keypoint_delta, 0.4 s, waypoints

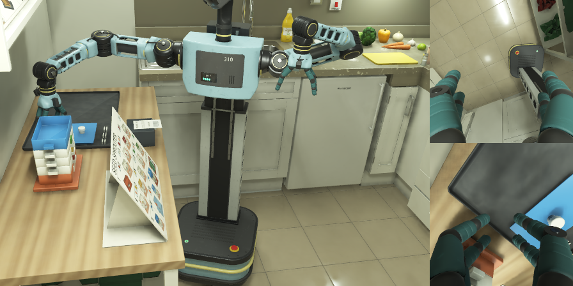R -617 831 1592, -1 100 -1, 61 1 80, 33, tips 18 -24 131, 19 25 132, -19 25 131, -19 -25 131. L 323 602 1510, 0 100 0, -97 0 26, 112, tips 19 66 131, 19 -66 131, -19 -66 131, -19 66 131. Base. Camera 927, 2 49 87, 100 -4 0

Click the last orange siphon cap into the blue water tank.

R498508504505499505496499496t500502500i500496500m500496500r500504500 L500500500 B500500500
